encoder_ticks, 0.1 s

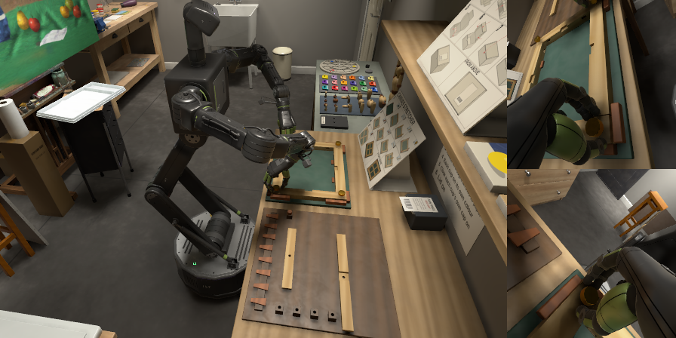R joints 85 31 -112 94 109 -94 -140, 360 -186 52, -1 0 -100, -94 -34 1, 30, tips 15 25 124, 24 70 125, 7 70 125, -10 41 62, -22 40 56. L joints 67 69 -96 125 73 -37 -11, 345 177 54, 0 1 -100, -39 92 1, 31, tips 15 -24 125, 24 -69 125, 7 -70 125, -10 -40 65, -22 -40 59. Torso joints 442. Base. Camera 470 -1186 926, -16 77 -61, 98 18 -3
3016,2405,776,3112,3288,978,454,30,15,25,124,24,70,125,7,70,125,-10,41,62,-22,40,56,2808,2830,955,3468,2880,1633,1919,31,15,-24,125,24,-69,125,7,-70,125,-10,-40,65,-22,-40,59,442,0,0,2048

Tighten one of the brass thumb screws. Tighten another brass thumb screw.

3031,2367,749,3153,3214,944,343,31,16,25,124,23,70,125,6,71,125,-10,41,63,-21,39,59,2618,2835,1131,3539,2587,1556,2295,31,15,-25,124,24,-69,125,6,-70,125,-10,-40,66,-21,-39,59,442,0,0,2048
